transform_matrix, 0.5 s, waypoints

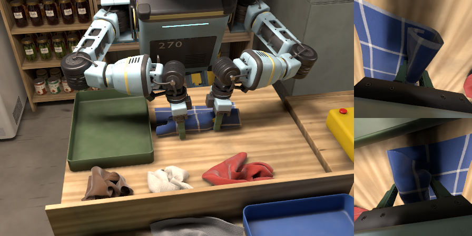R 471 -65 17, 1 9 -100, -100 0 -1, 80. L 474 56 21, -1 -11 -99, 100 0 -1, 27. Base. Camera 1441 -201 832, -78 10 -62, 14 99 -1
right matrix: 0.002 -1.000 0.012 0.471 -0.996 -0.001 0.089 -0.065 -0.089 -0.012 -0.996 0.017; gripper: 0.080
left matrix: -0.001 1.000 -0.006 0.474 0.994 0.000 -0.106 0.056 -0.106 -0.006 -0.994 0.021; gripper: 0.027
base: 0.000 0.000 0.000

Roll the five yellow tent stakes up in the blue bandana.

right matrix: 0.002 -1.000 0.012 0.474 -0.996 -0.001 0.089 -0.065 -0.089 -0.013 -0.996 0.017; gripper: 0.061
left matrix: 0.001 1.000 -0.005 0.474 0.994 -0.001 -0.110 0.056 -0.110 -0.005 -0.994 0.021; gripper: 0.018
